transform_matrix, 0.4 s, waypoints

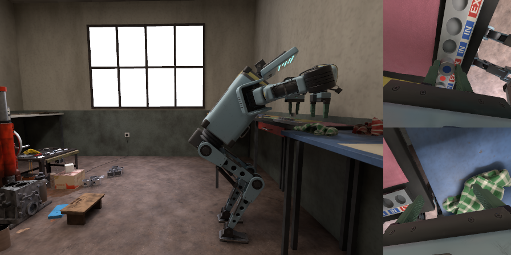R 423 -264 870, 0 0 -100, 0 -100 0, 110. L 405 4 876, 0 0 -100, -100 -5 0, 34. Base. Camera -177 -1365 921, -9 99 -11, 100 9 0
right matrix: 1.000 -0.001 0.000 0.423 -0.001 -1.000 -0.001 -0.264 0.000 0.001 -1.000 0.870; gripper: 0.110
left matrix: 0.051 -0.999 -0.004 0.405 -0.999 -0.051 -0.002 0.004 0.002 0.004 -1.000 0.876; gripper: 0.034
base: 0.000 0.000 0.000

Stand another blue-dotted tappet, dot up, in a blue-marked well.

right matrix: 1.000 0.000 0.000 0.423 0.000 -1.000 0.000 -0.264 0.000 0.000 -1.000 0.870
left matrix: 0.052 -0.999 -0.003 0.407 -0.999 -0.052 -0.007 -0.028 0.007 0.003 -1.000 0.875; gripper: 0.031
